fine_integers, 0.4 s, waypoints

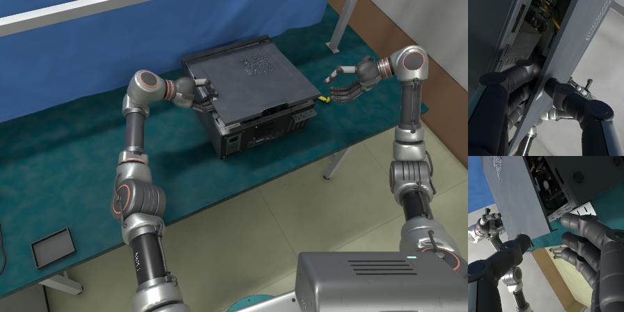R 677 -373 1003, 28 76 -59, -37 -48 -79, 34, tips 0 -27 145, 23 25 146, 0 25 147, -23 25 147. L 766 4 970, 5 -87 -49, 50 -40 77, 0, tips 0 6 143, 23 -4 145, 0 -9 146, -23 -15 148. Base. Camera 103 187 1786, 46 -19 -87, -30 -95 5
67749,-37312,100276,-21256,5861,-940,3401,0,-2669,14490,2303,2482,14642,0,2501,14655,-2303,2464,14661,76582,363,97012,20101,5713,-2698,0,0,614,14267,2303,-437,14501,0,-903,14634,-2303,-1462,14827,0,0,0

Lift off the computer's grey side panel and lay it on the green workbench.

72439,-37380,99041,-20983,3947,932,3399,0,-2683,14481,2303,2515,14653,0,2540,14648,-2303,2474,14655,76563,433,97074,20077,5824,-2839,0,0,-1530,13022,2303,-37,14301,0,722,13857,-2303,1339,13327,-10,21,-1
